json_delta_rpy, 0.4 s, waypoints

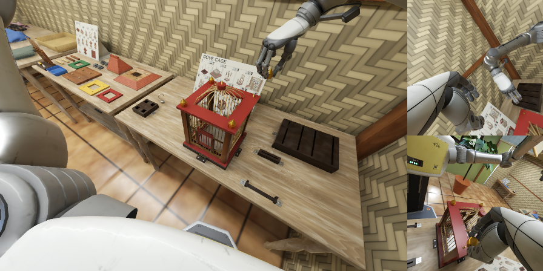R 643 -46 362, 0 1 -100, -47 88 0, 17, tips 15 32 134, 26 64 135, 6 65 135, -11 47 60. L 635 150 581, 22 -26 -94, -60 72 -34, 42, tips 14 -22 134, 25 -80 135, 7 -80 135, -11 -80 131. Base. Camera 130 25 584, 61 20 -77, 31 -95 0

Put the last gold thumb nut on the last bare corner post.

{"right": {"position": {"x": 1.3, "y": 27.5, "z": -43.9}, "rotation": {"roll": -0.2, "pitch": 0.0, "yaw": 18.2}, "grip": 0.02, "thumb": {"thumb_x": -1.0, "thumb_y": 17.0, "thumb_z": -5.0}, "index": {"index_x": -1.4, "index_y": -6.9, "index_z": -2.2}, "middle": {"middle_x": 0.4, "middle_y": -9.5, "middle_z": -3.7}, "ring": {"ring_x": 0.0, "ring_y": -0.7, "ring_z": 0.3}}, "left": {"position": {"x": -0.2, "y": 1.1, "z": -0.1}, "thumb": {"thumb_x": -0.4, "thumb_y": 0.0, "thumb_z": -0.1}, "ring": {"ring_x": 0.0, "ring_y": -0.6, "ring_z": 0.0}}}
